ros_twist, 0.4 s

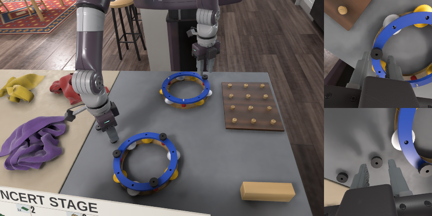R 584 -231 50, 0 0 -100, 78 63 0, 38. L 269 80 84, 0 0 -100, 53 -85 0, 33. Base. Camera 976 57 592, -68 -17 -71, -14 98 -10

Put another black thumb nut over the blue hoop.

right_twist: {linear: {x: -0.001, y: -0.002, z: -0.009}, angular: {x: 0.00, y: 0.00, z: 0.00}}
right_gripper: {position: 0.038}
left_twist: {linear: {x: 0.000, y: 0.002, z: -0.010}, angular: {x: 0.00, y: 0.00, z: 0.00}}
left_gripper: {position: 0.033}
cmd_vel: {linear: {x: 0.000, y: 0.000}, angular: {z: 0.000}}
